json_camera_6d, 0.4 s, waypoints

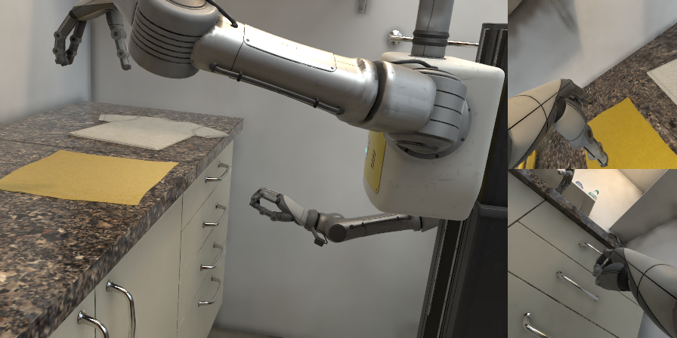R 7 146 1497, -91 34 25, -39 -90 -19, 0, tips 27 90 109, 25 100 118, 5 91 120, -14 85 115. L -307 -212 996, -8 96 28, 99 10 -8, 104, tips 9 10 133, 25 -112 135, 6 -113 135, -11 -113 131. Base. Camera 742, 8 -96 -28
{"right": {"position": [0.007, 0.146, 1.497], "rotation": [-0.155, 0.272, -0.950, -0.392, -0.899, -0.194], "gripper": 0.000, "thumb": [0.027, 0.090, 0.109], "index": [0.025, 0.100, 0.118], "middle": [0.005, 0.091, 0.120], "ring": [-0.014, 0.085, 0.115]}, "left": {"position": [-0.307, -0.212, 0.996], "rotation": [0.110, -0.274, 0.955, 0.991, 0.104, -0.084], "gripper": 0.104, "thumb": [0.009, 0.010, 0.133], "index": [0.025, -0.112, 0.135], "middle": [0.006, -0.113, 0.135], "ring": [-0.011, -0.113, 0.131]}, "base": [0.000, 0.000, 0.000]}

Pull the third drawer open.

{"right": {"position": [0.001, 0.224, 1.520], "rotation": [-0.155, 0.272, -0.950, -0.392, -0.899, -0.194], "gripper": 0.000, "thumb": [0.027, 0.092, 0.108], "index": [0.025, 0.092, 0.116], "middle": [0.005, 0.090, 0.120], "ring": [-0.014, 0.084, 0.115]}, "left": {"position": [-0.307, -0.211, 0.996], "rotation": [0.110, -0.271, 0.956, 0.991, 0.105, -0.084], "gripper": 0.104, "thumb": [0.009, 0.010, 0.133], "index": [0.025, -0.112, 0.135], "middle": [0.006, -0.113, 0.135], "ring": [-0.011, -0.113, 0.131]}, "base": [0.000, 0.000, 0.001]}
